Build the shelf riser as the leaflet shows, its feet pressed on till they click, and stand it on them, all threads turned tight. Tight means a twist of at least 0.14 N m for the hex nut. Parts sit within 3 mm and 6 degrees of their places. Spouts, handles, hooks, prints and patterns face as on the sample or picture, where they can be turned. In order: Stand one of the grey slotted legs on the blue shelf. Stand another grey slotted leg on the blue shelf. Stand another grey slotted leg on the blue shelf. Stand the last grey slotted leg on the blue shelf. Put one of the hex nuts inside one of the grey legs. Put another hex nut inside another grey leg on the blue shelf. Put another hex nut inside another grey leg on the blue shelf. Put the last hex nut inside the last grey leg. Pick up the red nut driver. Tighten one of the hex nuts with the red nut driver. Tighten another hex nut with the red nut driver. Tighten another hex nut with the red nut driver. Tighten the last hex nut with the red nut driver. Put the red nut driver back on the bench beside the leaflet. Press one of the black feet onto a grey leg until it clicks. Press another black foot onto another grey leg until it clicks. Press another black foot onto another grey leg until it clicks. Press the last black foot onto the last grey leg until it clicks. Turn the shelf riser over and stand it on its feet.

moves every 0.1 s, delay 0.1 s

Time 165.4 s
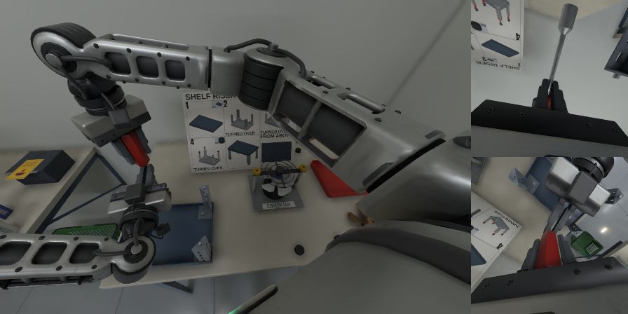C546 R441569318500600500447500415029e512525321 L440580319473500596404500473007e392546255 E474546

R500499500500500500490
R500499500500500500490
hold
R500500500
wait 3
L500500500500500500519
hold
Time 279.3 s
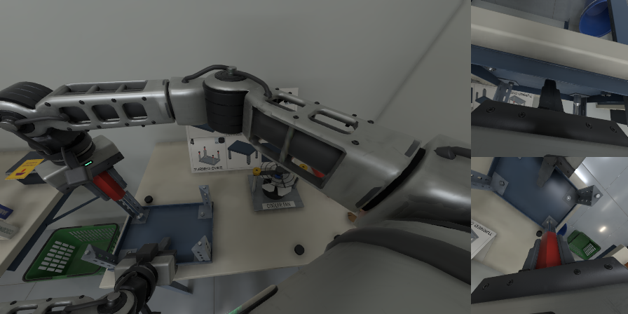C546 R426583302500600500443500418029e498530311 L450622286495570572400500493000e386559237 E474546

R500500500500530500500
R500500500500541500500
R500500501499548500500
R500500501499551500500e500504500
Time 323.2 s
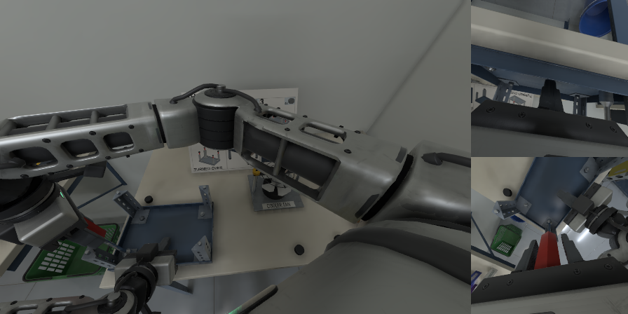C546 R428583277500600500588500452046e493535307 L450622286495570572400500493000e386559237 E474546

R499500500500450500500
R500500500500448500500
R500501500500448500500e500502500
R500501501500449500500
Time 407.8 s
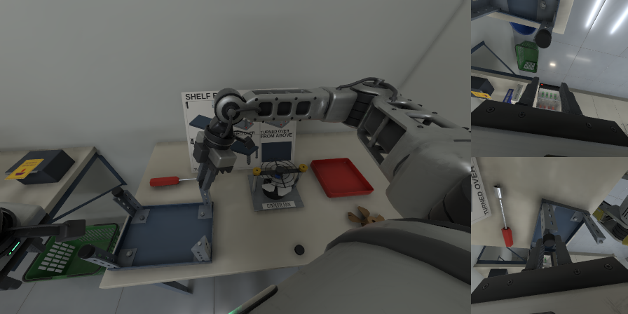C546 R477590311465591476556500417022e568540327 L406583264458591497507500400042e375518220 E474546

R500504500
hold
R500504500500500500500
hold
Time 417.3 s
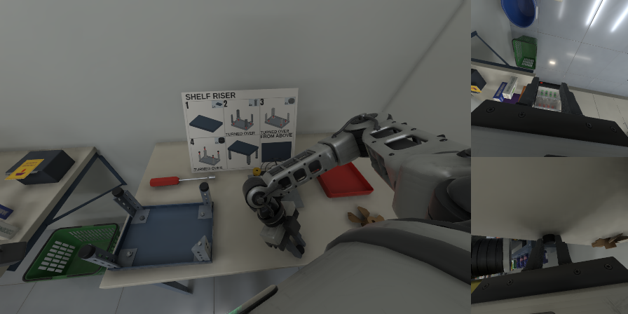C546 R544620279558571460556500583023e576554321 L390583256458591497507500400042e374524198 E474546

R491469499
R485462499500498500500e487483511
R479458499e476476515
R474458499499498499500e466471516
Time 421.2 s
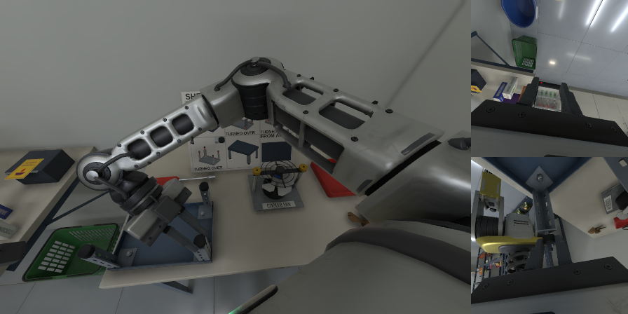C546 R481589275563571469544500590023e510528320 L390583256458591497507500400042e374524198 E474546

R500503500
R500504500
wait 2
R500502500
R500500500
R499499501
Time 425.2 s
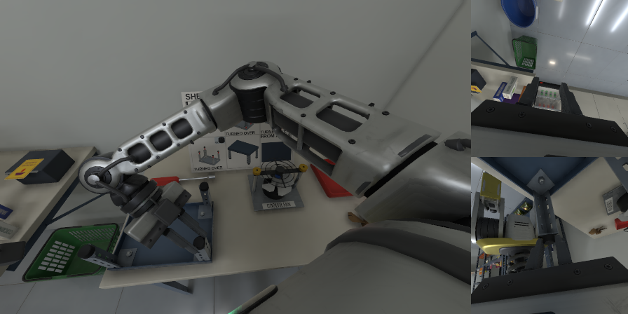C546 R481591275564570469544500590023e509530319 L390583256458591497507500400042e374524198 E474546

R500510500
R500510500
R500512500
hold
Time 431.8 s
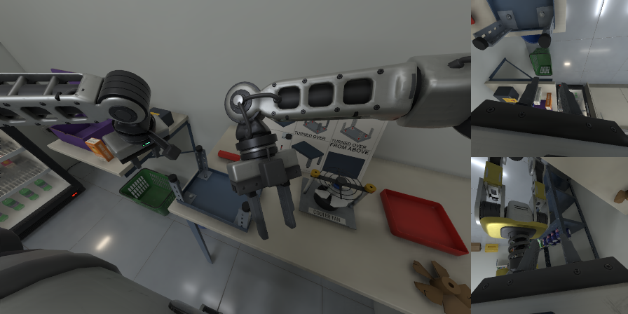C545 R519569275522571433595500532042e571515284 L442576326468591528434500425042e389523295 E520545

hold
hold
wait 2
R502503500501499502500 L500502500499500498500
R504507500503499505500 L501505500498499495500
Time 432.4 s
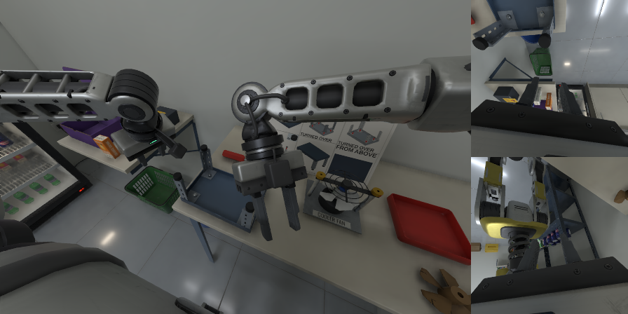C545 R519570275521572434595501531042e572515283 L443576326470591528433500426042e389523296 E520545

R507511500505498509500 L502509500496499491500
R510515501506497511513 L503512500494499487513
R511518504508496513500 L503513501494498485500
R511520507509496514500 L503514501493498485500
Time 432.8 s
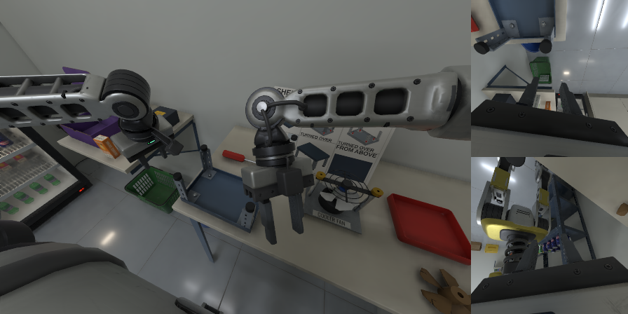C545 R523576275512580442592513536055e582517280 L444581327486597520436506424055e384527290 E520545

R510520510509495514500 L503515500492498484500
R509519513510495514500 L503514500492498484500
R508518515510495513500 L503514500492498485500
R507518517510495513500 L504514500492498485500
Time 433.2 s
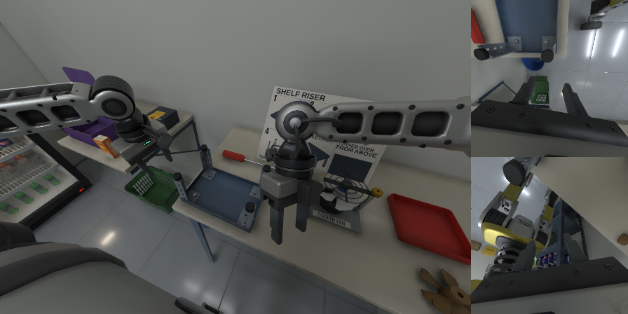C545 R528585281497589454585526546055e593523275 L445588327509599507440512421055e380530282 E520545

R505517519511495512500 L503513500491498485500
R504515520511495512500 L503513500491498485500
R503514521512494512500 L503513500491498485500
R503514522512494511500 L503512500491498485500
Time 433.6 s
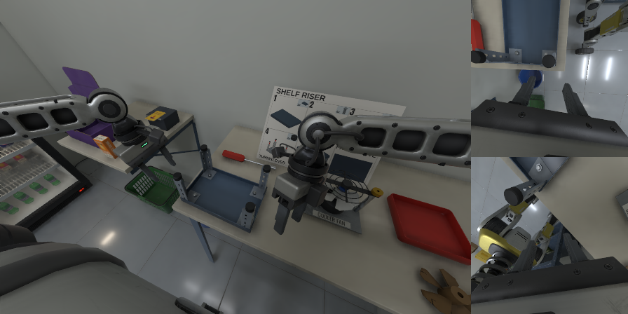C545 R529591288485593467577532556055e600528270 L447593327529595496445514418055e379531279 E520545

R502513523512494510500 L503512499491498485500
R501512524513494510500 L503511500491498486500
R501511523513495510500 L502511500490498486500
R501510524513495510500 L502511500490499486500
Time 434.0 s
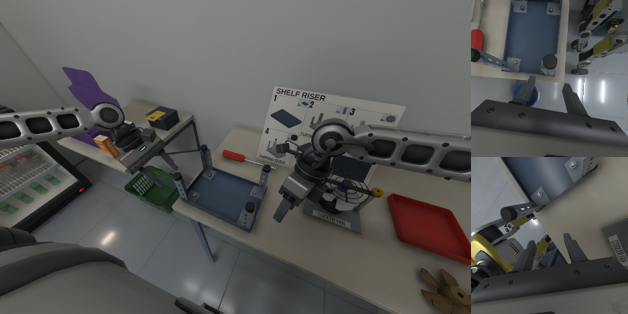C545 R530597299472595483565531569055e604534266 L448598327550585484451513414055e379532280 E520545

R500510525514494509500 L503511500490499486500
R499510525515494509500 L502511500489499486500
R499509525515495508500 L502511500489499486500
R500508525514495507500 L502510500489499486500
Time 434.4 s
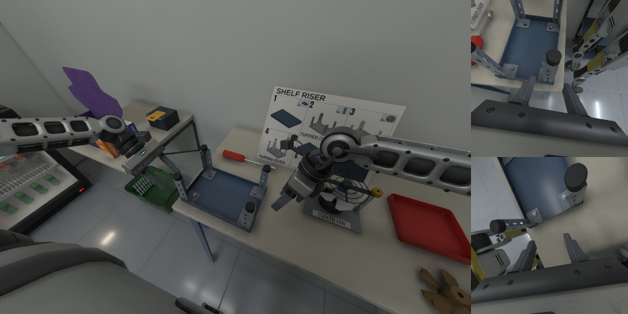C545 R530601310460591501555524580055e607540263 L449603327567569473455509411055e382532286 E520545

R499508525515495507500e503509495 L502510501489499486500
R499508524515495507500 L502510501490500487500
R499506521513496506500 L502508501491500488500e513514517
R499505519512497505500 L501506501492500490500e509520509
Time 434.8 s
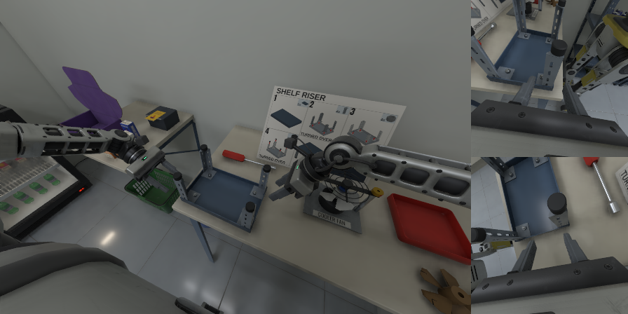C545 R530605321449584518546509588055e607544261 L449608327581546463457503410055e388537295 E520545

R499504516510498504500 L501506500493500492500e506523503
R499503511507498502500 L500505500494500494500e505519501
R500501507504499501500 L500503500496500496500e503512499
R500500503502500501500
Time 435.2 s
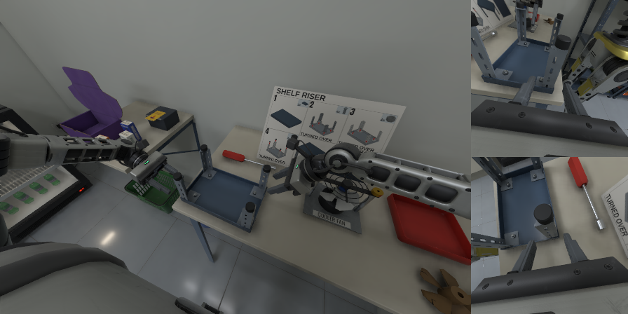C545 R529607327445580525543501590055e607548260 L450610327585535460457500410055e390545296 E520545

hold
hold
R498502500 L503502498
R496505501 L507504496
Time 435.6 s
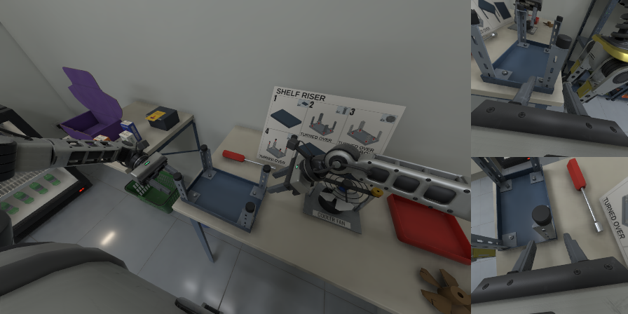C545 R529607327444579527543500590055e607548260 L450610327585534459457500410055e390545296 E520545

R493509503 L513506493
R490512504 L517507492e499506496
R489514504 L517506492e499509495
R490514504 L514506493e500507497
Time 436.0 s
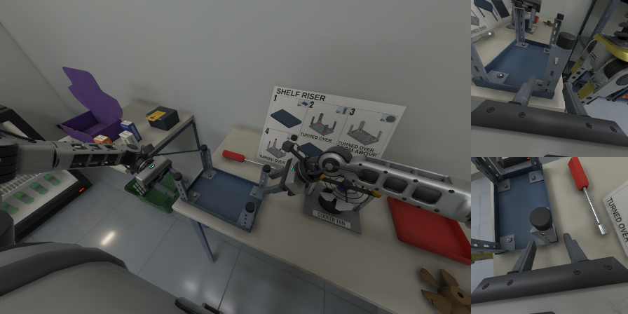C545 R526611328444579526543500590055e603550263 L456612324585534459457500410055e390548295 E520545

R491512504 L510504495e500504498
R493510503 L506502497e500503498
R496506502 L502501499
R497503501
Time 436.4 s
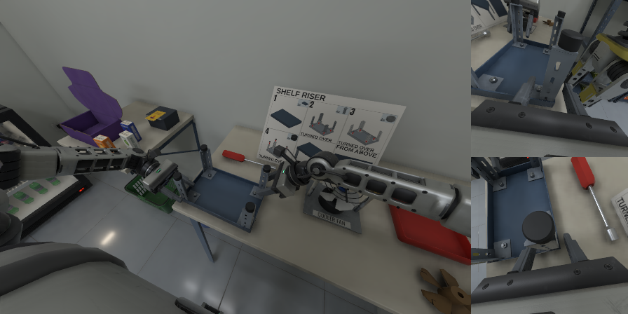C545 R522616330444579526543500590055e600553265 L460614322585534459457500410055e390550294 E520545

R499502501
hold
hold
R500499500500500500460 L500500500500500500460
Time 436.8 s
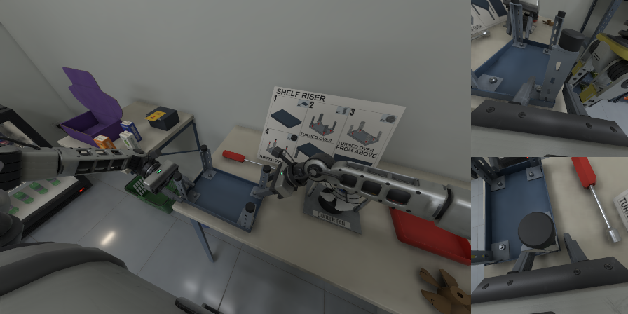C545 R522617330444579526543500590055e600554265 L460614322585534459457500410055e390550294 E520545

R500499500500500500460 L500500500500500500460
R500500500500500500463 L500500500500500500460
L500500500500499500490
L500500500500499500490
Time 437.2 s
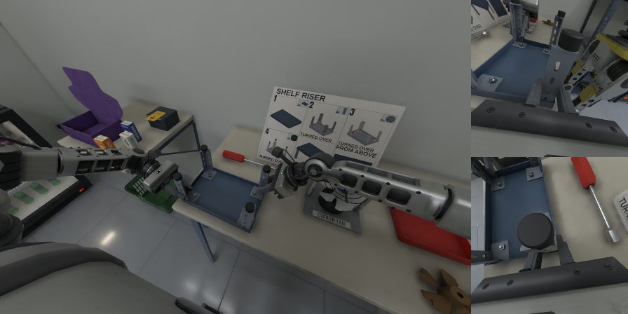C545 R522617330445579527543500590027e600553265 L460614322585534459457500410028e390550294 E520545

L500500500500500500490
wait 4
R500498500 L500498500
R500496500 L500496500
R500492500 L500492500
R500487500 L500488500501499499500
R501479501504500498500 L502485501504499498500
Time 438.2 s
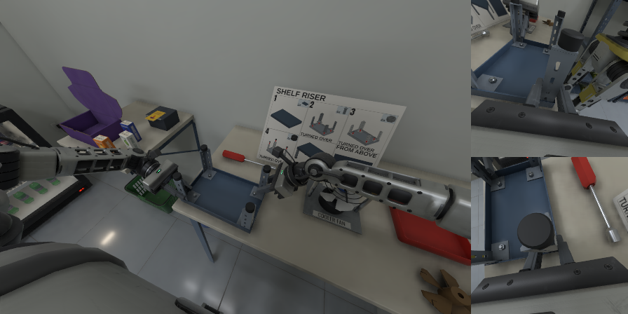C545 R522615330444579526543500590027e600552265 L460613322585534459457499410028e389548293 E520545

R503473501507500497500 L502483503508500496500
R504473501510500496500 L504487503511500494500
R505477501513499495500 L505494503512499493500
R504478501515499496500 L505497504514500492500
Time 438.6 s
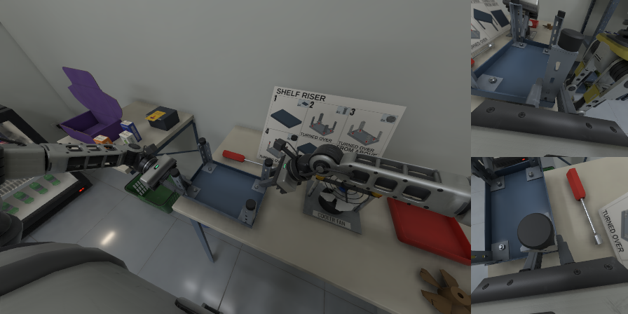C545 R523606331449578537543486589027e604546264 L461608323587534463457514411028e387546291 E520545

R504477501516498496500 L506496505514500491500
R504476500517497497500 L507496505514500490500
R503476499518497497500 L507497506514501489500e501510497
R502477497518497498500 L506498506514501489500e502515497
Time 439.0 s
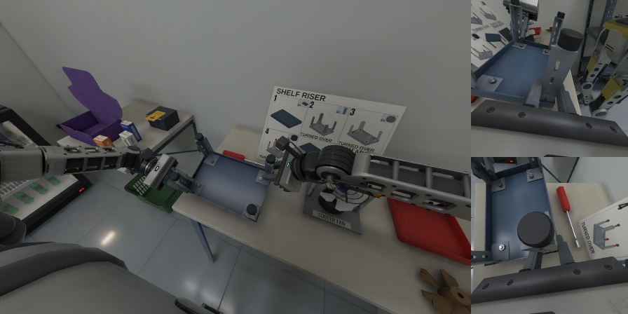C545 R525596332455571555540461583027e608546259 L464607325590530470460539417028e387548290 E520545

R502478497518496498500 L506497506513501488500e503515497
R502479497518495498500 L507496506513501488500e505515499
R502480496518495498500 L507496507513501489500e506515500
R502481495518494499500 L507496507513502489500
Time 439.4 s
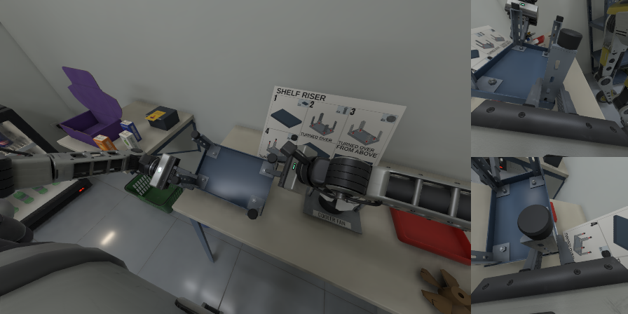C545 R526588331455556570534438571028e612549253 L467607328594522474465562429028e389554290 E520545

R502481495518493499500 L507496507513502488500
R501482494517493498500e505518480 L507495507513503488500e510519501
R500483494517493498500e501532475 L507495507513503489500e512522500
R500485493517492498500e498536472 L507496507513504489500e513522501
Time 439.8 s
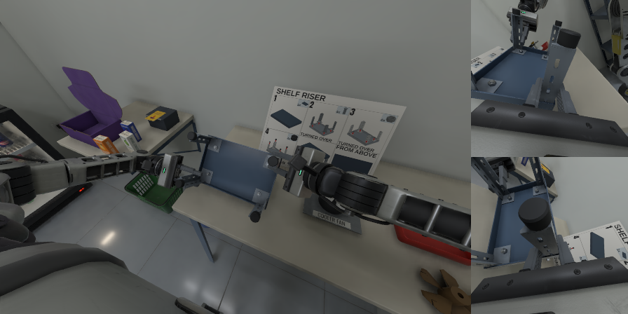C545 R526580329450536578525419553028e613559244 L471606332595513473474581448028e393562290 E520545

R501485492517491498500e497529473 L507495507513504489500e516522503
R501486492517491497500e498520477 L507495507513505489500e517521503
R500487491517491497500e501510482 L506495506513505489500e519519504
R499488491516490497500e504502487 L506495507512505490500e520518505
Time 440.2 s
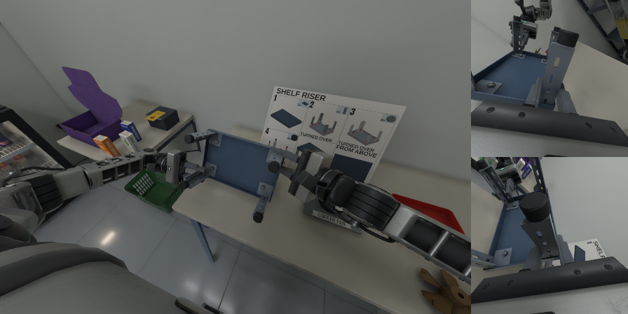C545 R526575327443521579517408536028e612569234 L474605335595507469482592465028e400570291 E520545

R499488491516490496500 L506494507513505490500e522516507
R499489490516490495500 L506494506513506490500e523514508
R499490489515489495500 L506494506513506491500
R499492489515489495500 L506494507513506491500
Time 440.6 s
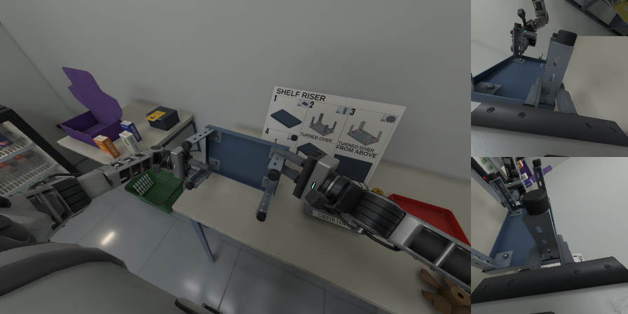C545 R525571323433507574507401515028e614568231 L477604338593502463492599485028e409576294 E520545

R499493489515489494500 L506495507513506491500
R499494489514489493500 L506494506513507492500
R498494489514489493500e510478507 L505494505514507492500
R498496489514489492500e509476509 L505494505514507493500
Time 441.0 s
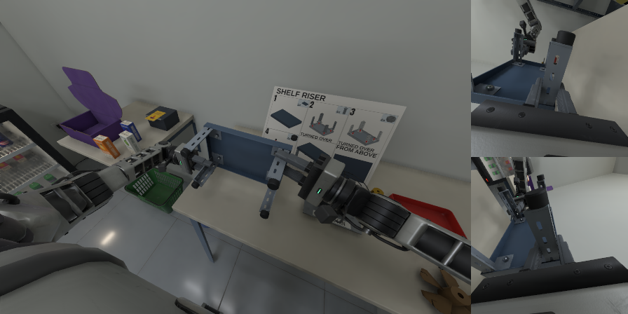C545 R524569318422498562496400492028e617562231 L480603342589501455503600509028e417577300 E520545

R499497488514489492500e508475509 L506494505514507493500
R499499488514490491500e507476509 L506494505515506493500
R499500489513490490500e505477510 L505494504515506494500
R499501488513490490500e504478509 L505494504515506494500
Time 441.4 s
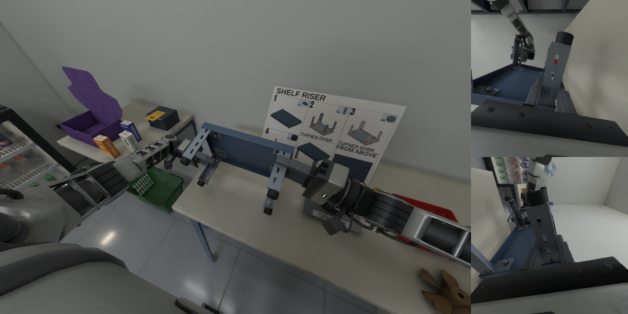C545 R524569314414497552487405473028e619553235 L482601344586503450512595528028e423575305 E520545

R499502488513490490500e503479509 L505494505515506494500
R499504489512491489500e503478509 L505495504515506495500
R499504489512492489500e502478509 L505495503515506495500
R499506489513492488500e501480508 L505495503515506495500
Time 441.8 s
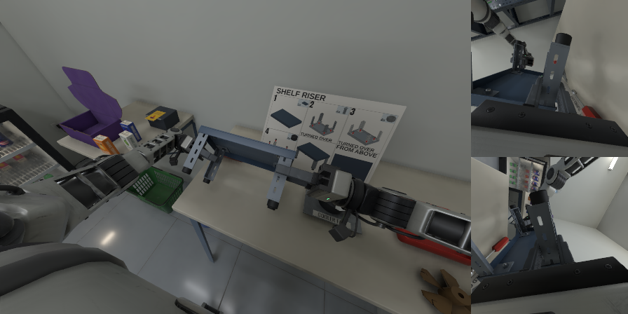C545 R523571309408502540478414453028e621545238 L485600346583510445521585547028e428572309 E520545

R499507489513492488500e501481507 L505494503516505495500
R500508489513493488500e500482507 L504494502516504495500
R499510489513494488500e500481507 L504495502516504495500
R499511490513495487500e499482507 L504495502516504495500
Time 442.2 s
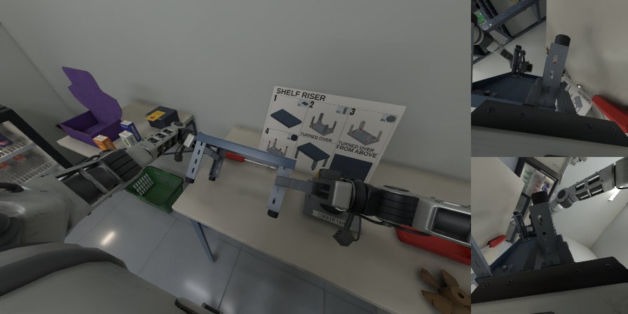C545 R523575305406511532470430435028e621538240 L487599348581517444530570565028e428570310 E520545

R500512491513495487500e499486505 L504495502517504495500
R501513491513496487500e499487504 L504495501517504496500
R501514491513497488500e499490503 L504496500516503495500
R501515492513497488500e500494501 L504496499516503495500
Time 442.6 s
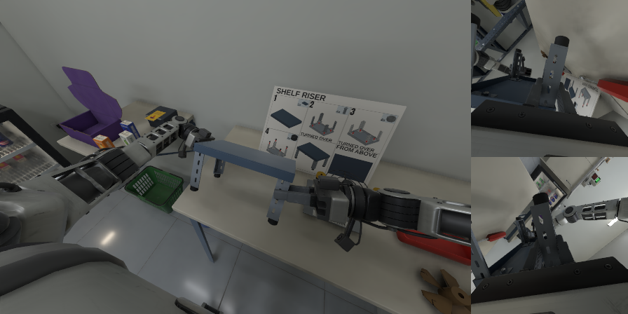C545 R523582301408523530462454420028e621534241 L490598350581526448537546581028e426570310 E520545

R501516492513498488500e500499500 L503496499517502495500e489499497
R501517493514499488500e501504498 L503497499517502494500e488500496
R501518494514499489500e501507496 L503497498517502494500
R502518495513500490500e501511494 L503498498515502495500
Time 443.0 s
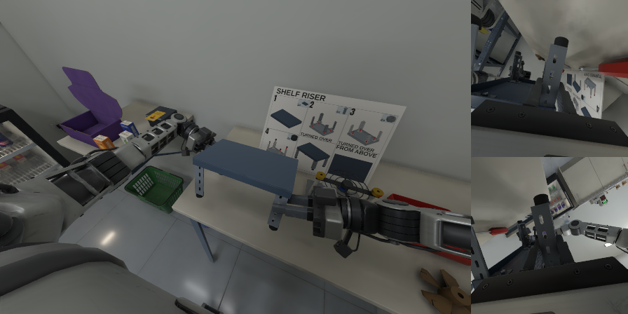C545 R523590298411531534458480411027e621537240 L492597350583532455541520589028e421571307 E520545

R502516496512500492500e500513494 L502499497513501495500
R502515497510500493500e500513494 L502500497511501496500e497507493
R502512498508500495500e499512494 L501501497509501497500
R501512499504500497500e498510498 L501505497
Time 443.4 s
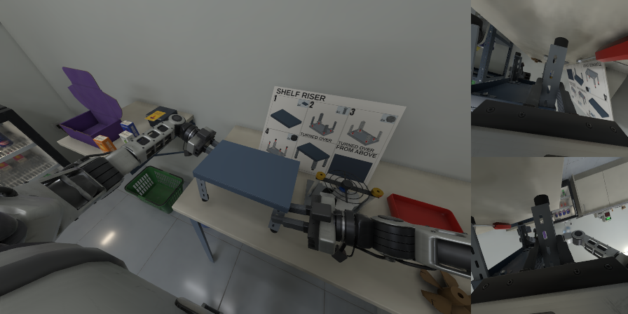C545 R524597296414533540458498409027e621544236 L493598349585534460542501591028e419573304 E520545

R500510500e497507502 L500509498501501500500
R500510500e498504503 L500510498
R500508499e498503503 L500508498
R500505499e498502503 L500505498
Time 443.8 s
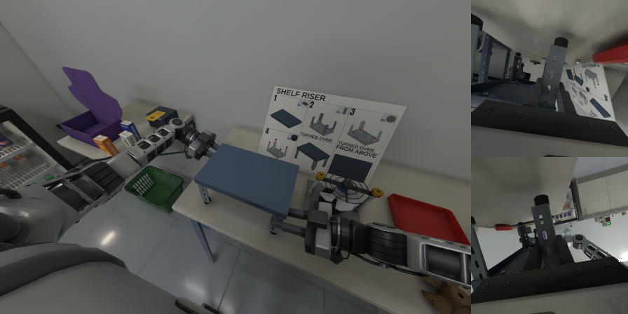C545 R524602296415533540458500409027e621547237 L493602349586534461542500591028e420575303 E520545

R500503500e498501503 L500503499
R500502500e499500502 L499502499
R500502499e499500502 L499502498
R500501499e499499502
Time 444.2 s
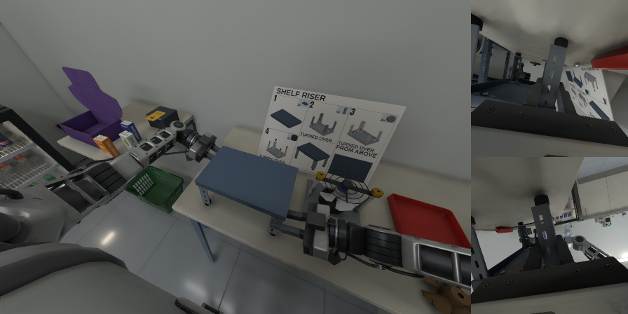C545 R524604296415533540458500409027e620548238 L493604349586534461542500591028e421575304 E520545

Re499499502
hold
hold
R500500500499501499527 L500502499500501500527
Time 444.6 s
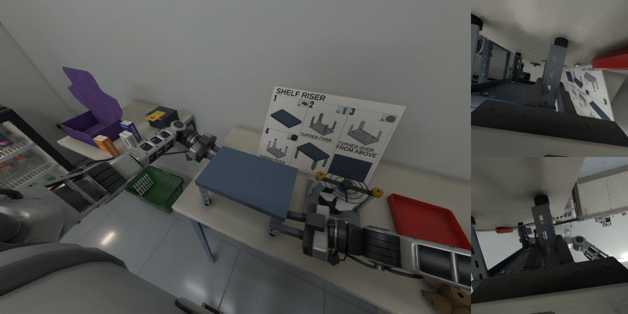C545 R524604296415533540458500409027e620548238 L493604349585534461542500591028e421575304 E520545

hold
hold
hold
hold
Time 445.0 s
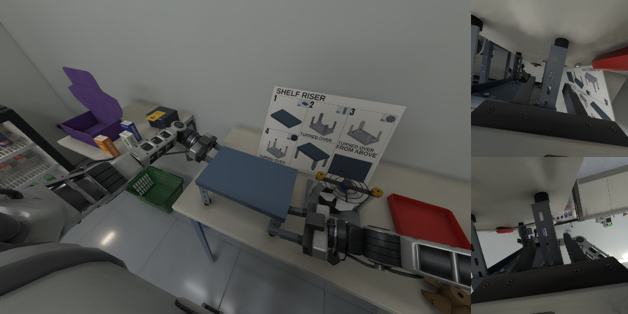C545 R524604297415534540457500410054e620548238 L493605349585534460543500590055e421575304 E520545

R500501500500500500500
L499500500
R501499499 L498499501
R504498497 L495498502
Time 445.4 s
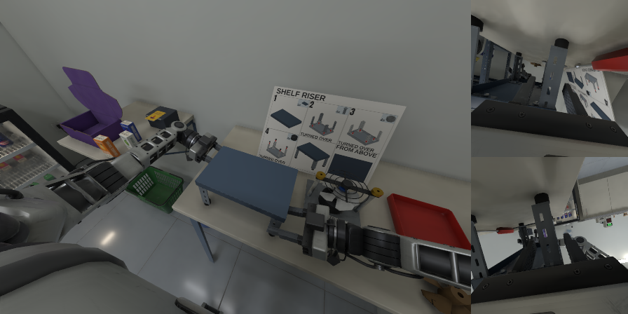C545 R524604297415534540457500410054e620548238 L492604349585534460543500590055e421575304 E520545

R510496495 L490496505
R515493493 L485493507
R519491491 L481490509
R521488490 L479488510
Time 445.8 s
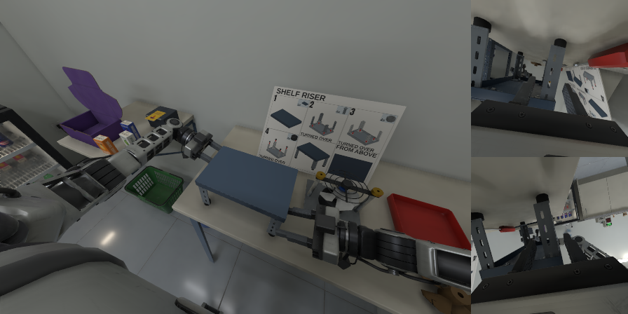C545 R531602293415534540457500410054e623542233 L486602352585534460543500590055e420573305 E520545

R521483490 L479483510
R519479491 L480479509
R517476492 L482476508
R516476493 L484476507
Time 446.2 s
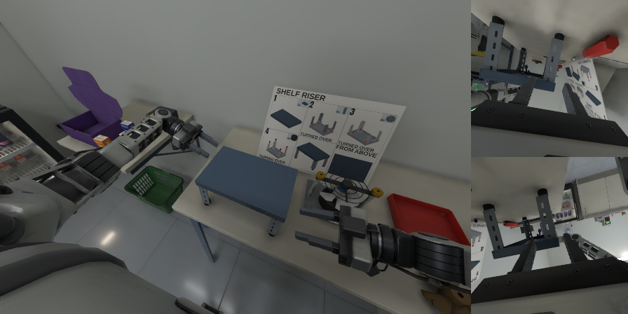C545 R539593289415534541457500410054e626531225 L477593356585534460543500590055e417568308 E520545

R512481494 L488481506
R507488496 L493488504
R503494499 L497494502
R501498500
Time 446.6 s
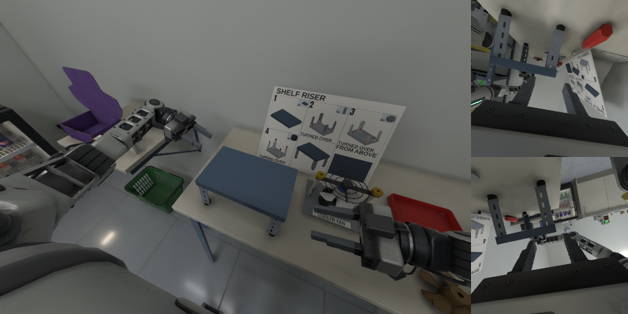C545 R543587288415534540457500410054e626524221 L474587358585534460543500590055e416565309 E520545

hold
hold
hold
hold
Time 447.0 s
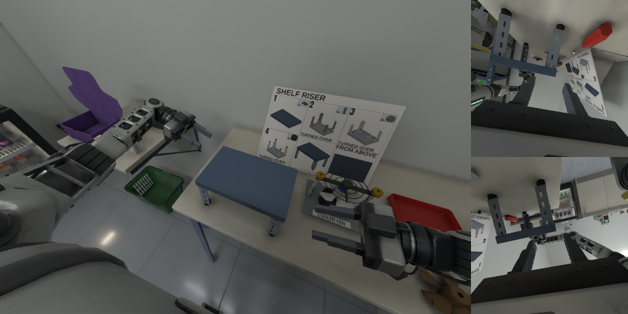C545 R543587288415534540457500410054e626524221 L474587358585534460543500590055e416565309 E520545

hold
hold
hold
hold
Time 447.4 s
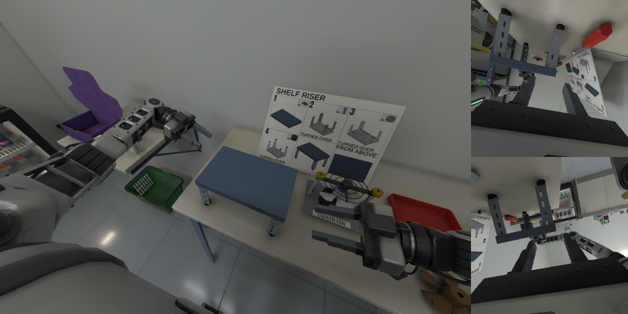C545 R543587288415534540457500410054e626524221 L474587358585534460543500590055e416565309 E520545

done
